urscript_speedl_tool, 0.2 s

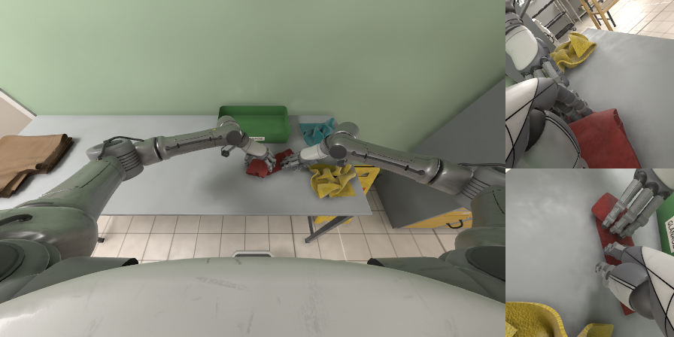R 242 642 399, 18 98 -4, -96 19 21, 41, tips 30 105 101, 29 155 105, 5 168 108, -19 157 106. L 26 634 415, 7 100 -1, -98 7 19, 93, tips 10 3 134, 25 -105 135, 7 -105 135, -12 -106 132. Base. Head 0 57. Camera 1454, 0 84 54, 100 0 0

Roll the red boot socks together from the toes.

speedl(in_tool([0.000, 0.002, 0.004, 0.00, 0.00, 0.00]), a=5) # right
rq_move(160) # right
set_thumb([0.000, 0.000, 0.000]) # right
set_index([0.000, 0.000, 0.000]) # right
set_middle([0.000, -0.014, 0.013]) # right
set_ring([0.000, 0.000, 0.000]) # right
speedl(in_tool([0.000, 0.003, 0.000, 0.00, 0.00, 0.00]), a=5) # left
rq_move(37) # left
set_thumb([0.001, -0.010, 0.000]) # left
set_index([0.000, 0.021, 0.000]) # left
set_middle([0.002, 0.019, 0.000]) # left
set_ring([0.000, 0.013, 0.000]) # left
set_base([0.000, 0.000, 0.00])
set_head([0.00, 0.00])
